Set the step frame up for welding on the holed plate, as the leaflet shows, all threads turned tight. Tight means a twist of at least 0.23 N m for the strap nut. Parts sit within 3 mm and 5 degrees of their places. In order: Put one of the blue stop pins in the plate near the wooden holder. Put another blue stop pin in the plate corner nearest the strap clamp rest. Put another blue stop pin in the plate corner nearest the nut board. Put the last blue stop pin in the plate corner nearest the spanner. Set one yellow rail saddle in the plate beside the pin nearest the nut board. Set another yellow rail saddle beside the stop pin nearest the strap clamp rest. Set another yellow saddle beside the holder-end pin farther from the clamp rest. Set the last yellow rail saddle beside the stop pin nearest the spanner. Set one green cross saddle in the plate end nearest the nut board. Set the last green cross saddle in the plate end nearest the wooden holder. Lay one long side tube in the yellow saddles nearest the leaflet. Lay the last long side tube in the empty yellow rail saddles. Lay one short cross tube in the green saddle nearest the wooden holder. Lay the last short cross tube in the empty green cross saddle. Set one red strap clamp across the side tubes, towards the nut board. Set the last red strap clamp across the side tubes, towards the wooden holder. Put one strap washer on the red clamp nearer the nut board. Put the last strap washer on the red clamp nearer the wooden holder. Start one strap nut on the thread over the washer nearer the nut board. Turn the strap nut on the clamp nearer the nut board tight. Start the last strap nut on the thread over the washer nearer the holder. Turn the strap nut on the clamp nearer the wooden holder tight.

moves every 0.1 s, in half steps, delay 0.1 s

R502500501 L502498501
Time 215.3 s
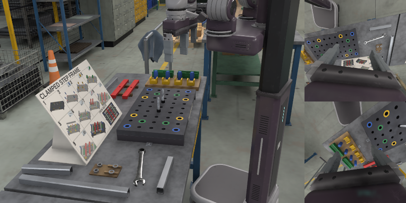C524 R545603649501600500444500417094e579485658 L519579517500600499444499417094e550478561

R502504501 L502502501
R502514501e500514500 L502514501e498516499
R502526501e503530500 L500528503e500530500
R502538501e500540500 L500538503e500540500
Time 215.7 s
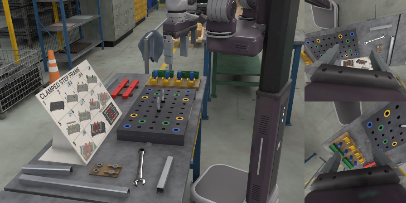C524 R545605649501600500444500417094e578487658 L519582517500600499444499417094e550479560

R500550503e494546498 L503548502e496544495
R500550503e494548498 L502548501e496544495
R502542501e498542499 L502540501e498542499
R503538502e500538500 L502536501e500542500
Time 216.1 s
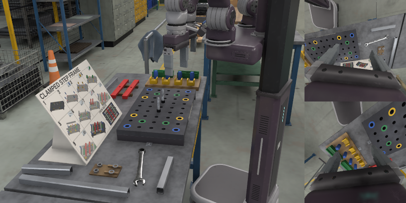C524 R545616649501600500444500417094e577496658 L519592517500600499444500417094e549488560

R503540502e498540499 L502540501e498542499
R502540501e500542500 L502540501e498542499
R502540501e501542498 L502540501e500542500
R500538500e501540498 L503538502e500542500
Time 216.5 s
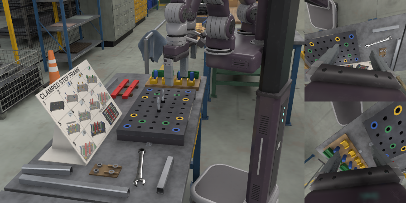C524 R545625650501600500444500417094e577505658 L519602517500600499444499417094e549497560

R502538501e500540500 L502536504e500540500
R502538501e500540500 L500536503e498540499
R502532501e504536501 L502532501e502538501
R502522501e509528502 L502520501e504532505
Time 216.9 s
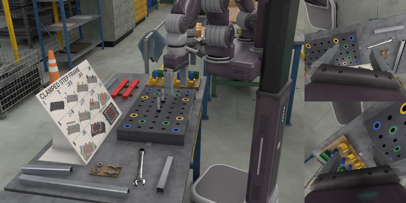C524 R545633649501600500444500417094e577514658 L519610517500600499444500417094e549506560

L502506501
hold
hold
hold
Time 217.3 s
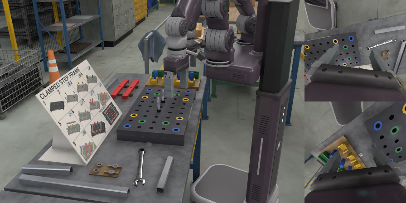C524 R545635649501600500444500417094e579518658 L519612517500600499444499417094e550510561

hold
R502500507500502500497 L500500507500498500500
R505502516500506500489 L498500516500494500500
R509504529500510500500 L499502529500488500500
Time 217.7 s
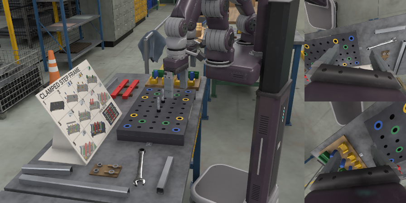C524 R545635650501600500443500418083e578518658 L519612518500600499445500416094e550510561

R512508541500516500486 L495504541500484500500
R514510555499522502500 L491508556500478500500
R516512566499526502485 L489510569500472500500
R521514573500528500500 L488510576500468500500
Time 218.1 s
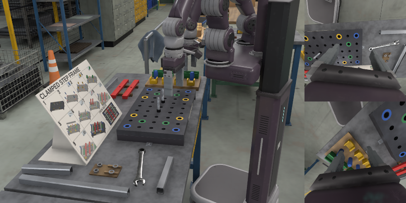C524 R548637660500600499432500426055e578517663 L517614528500600499458499409094e550508565

R521514573503528500491 L488510580502466501500
R518512563502524501500 L487510585502466501500
R516510549502520501496 L487512585502466501500
R513506537503514500500 L486512582502464501500
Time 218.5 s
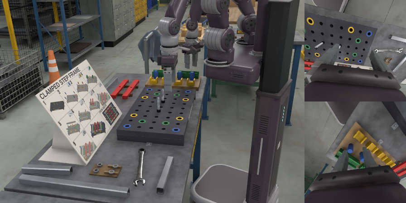C524 R551640674500600499419499441041e578518672 L514617546500600499482499402094e549506573

R507504525500510500500 L486512582503466500500
R505502514500506500500 L488512580503466500500
R504500508 L488510576500468500500
L491508563502474501500
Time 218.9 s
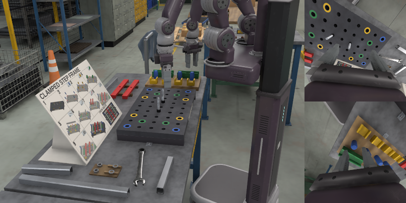C524 R553641679500600500416500446041e577519675 L511620563500600499509499400094e548506579

L493506552502480501500
L495504536502486501500
L497502525502490501500
L498500513502494501500
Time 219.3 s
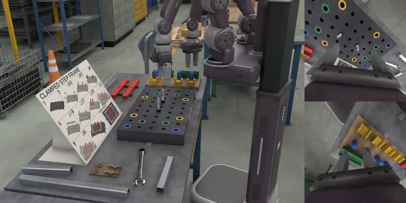C524 R553641679500600500416500446041e577519676 L509621573500600499523499403094e546506584

L500500507
hold
hold
hold
hold
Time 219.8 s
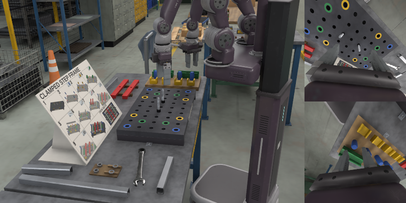C524 R553641679500600500416500446041e577519676 L509622575500600500524500403094e545506584

hold
R504498501 L504496501500498500500
hold
L503498500500500500500
L502498501
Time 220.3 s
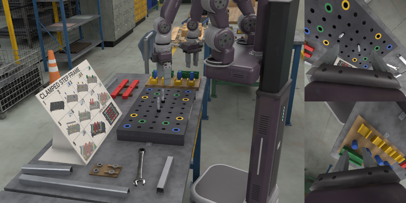C524 R553641679500600500416500446041e578519676 L509621575500600500525500403094e546506584

hold
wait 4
R503508500
R504520501
R506534499
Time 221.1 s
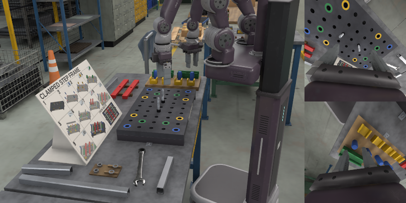C524 R553641679500600500416500446041e577519676 L509621575500600500525500403094e546506584

R506546499
R504550498
R503546500
R503536500
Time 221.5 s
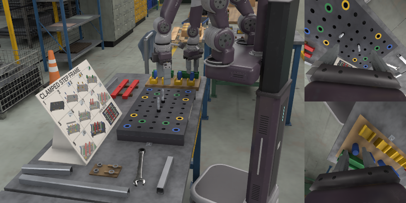C524 R554651678500600500416500446041e570526676 L509621575500600500525500403094e546506584

R502524501
R502510501
hold
hold
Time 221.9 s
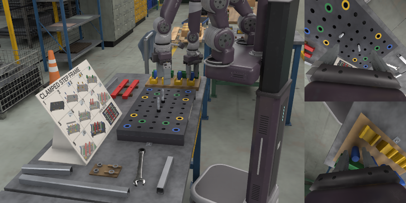C524 R554657679500600500416500446041e566531677 L509621575500600500525500403094e546506584

R503498500500500500480
hold
hold
hold
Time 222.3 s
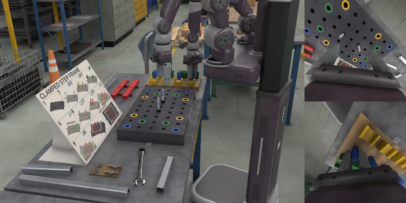C524 R554657678500600500416500446024e566531677 L509621575500600500525500403094e546506584

R502496501500500500490
R502490501500500500490
R502478501500500500490
R503464500
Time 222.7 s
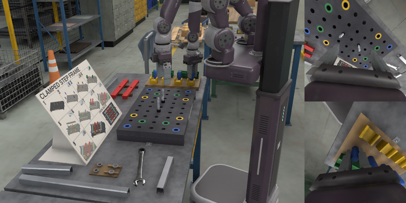C524 R554656679500600500416500446024e566530677 L509621575500600500525500403094e546506584

R503456500
R502454501
R503462500
R502474501
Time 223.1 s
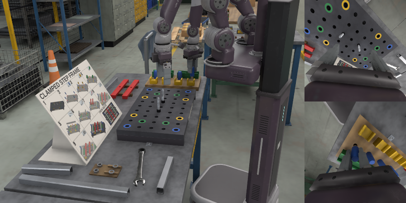C524 R554648678500600500416500446024e573523676 L509621575500600500525500403094e546506584

R502484501
hold
hold
hold
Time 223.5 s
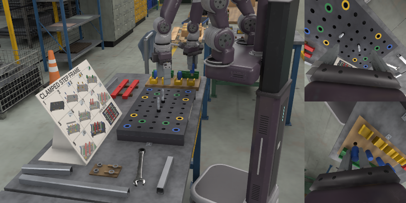C524 R554644678501600500416500446024e575521676 L509621575500600500525500403094e546506584

R503488500
R502478497499502502500
R499474484499508502500
R495476466500514500500
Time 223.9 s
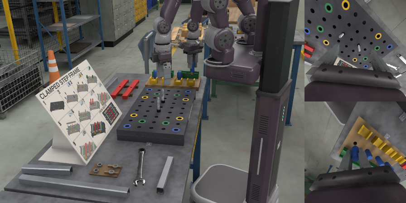C524 R554642678500600500415500447024e577519675 L509621575500600500525500403094e546506584

R491482446500520500500
R488490429500528500500
R486494418500532500500
R486494412499534502500
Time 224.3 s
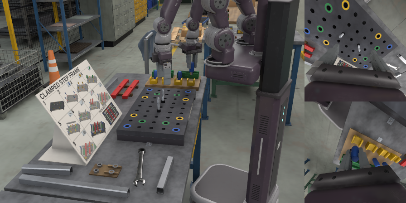C524 R551639665500600501407501463024e579517668 L509621575500600500525500403094e546506584

R484494411497536500500
R484494411497536500500
R485494409497536500500
R486494412497534500500
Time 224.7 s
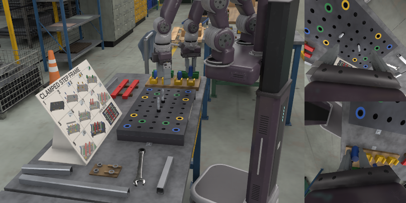C524 R547638648500600501401501486024e578519656 L509621575500600500525500403094e546506584

R486496415499534502500
R487496420499532502500
R490500433497526500500
R491506448497522500500
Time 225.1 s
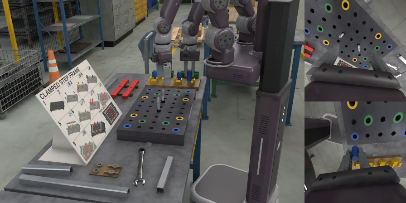C524 R544638628500600501401500513024e578522646 L509621575500600500525500403094e546506584

R494514468499514502500
R498520486
R500518497
R500508500
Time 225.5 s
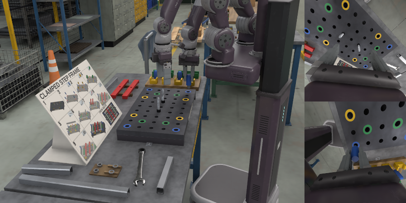C524 R542641622500600501402500522024e576525641 L509621575500600500525500403094e546506584

hold
hold
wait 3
R502506504
R501514506498500499500
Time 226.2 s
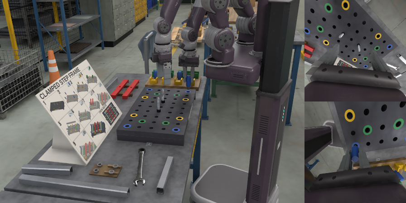C524 R542642622500600500402500521024e575526641 L509621575500600500525500403094e546506584

R500518503
R500518503
R503518502
R502518501
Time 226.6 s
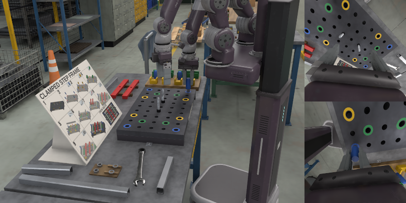C524 R542646623501600500402501521024e573529640 L509621575500600500525500403094e546506584

R503518500
R502514501
R502506501
hold
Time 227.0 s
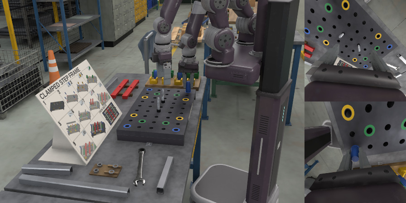C524 R542650623500600500402500521024e571532639 L509621575500600500525500403094e546506584

hold
R502498501
hold
hold
hold
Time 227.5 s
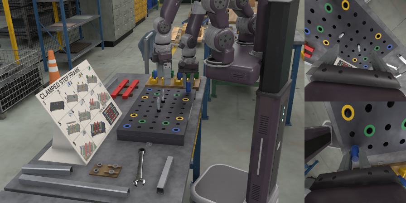C524 R542650623501600500402501522024e571532639 L509621575500600500525500403094e546506584

R502498501500500500516
hold
hold
R502492501
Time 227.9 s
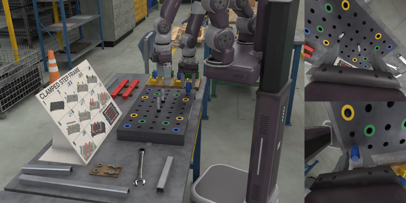C524 R542650623501600500402501522040e571532639 L509621575500600500525500403094e546506584

R503484500
R503468500
R503450502
R506438509 L501500508500502500500
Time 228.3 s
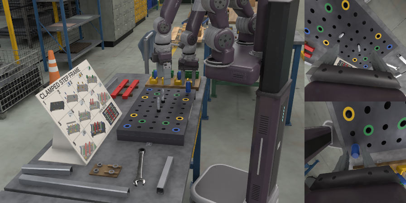C524 R542645622500600500402500522040e573529640 L509621575500600500525500403094e546506584

R513434520502498501500 L501500518500504500495
R531450545502496501500 L500502537500506500500
R548472573500494500500 L500506557500510500490
R559486589500492500500 L498510580500514500500e493506530
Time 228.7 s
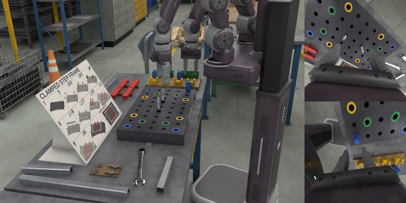C524 R547633630499600500402499519040e581520646 L508622580500600500521500402084e545506586

R561490592501492498500 L496512596500518500494e490508537
R561490592501492498500 L496514606502520501500e484512545
R559490591501492498500e533472547 L495516611502520501495
R561490592503492500500e535474546 L494516612503520500500
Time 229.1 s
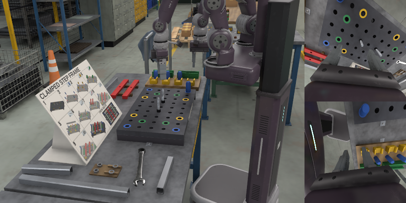C524 R559631649499600499401499513040e590513658 L507625601500600499508499400073e543508595

R561490592503492500500 L494516612503520500494
R561490592501490498500 L497516612503520500500
R561488592501490498500 L497514612503520500494
R564488592503492500500 L495514614503522502500
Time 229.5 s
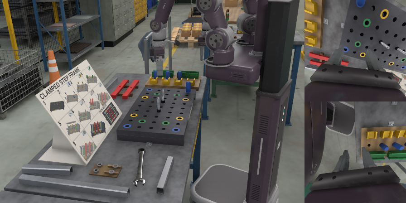C524 R572629669499600499400499507040e599508668 L506629626500600499493499400061e537512608

R564490592504492498500 L494516612503522502495
R562490594504492498500 L495516611503520500500
R562488594504492498500 L494516612503520500494
R564488592504492498500e546506509 L494516612503520500500e495520536
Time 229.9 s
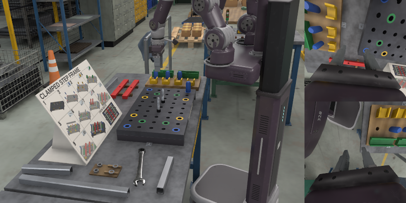C524 R585626688499600499400499501040e610505675 L504632650500600499477499403050e534518622

R565488593502492497500 L494516612503520500494
R565488593502492497500 L494516612503522500500
R564488592502492497500 L493516610503522500497
R564488592504492498500 L493518597502518501500
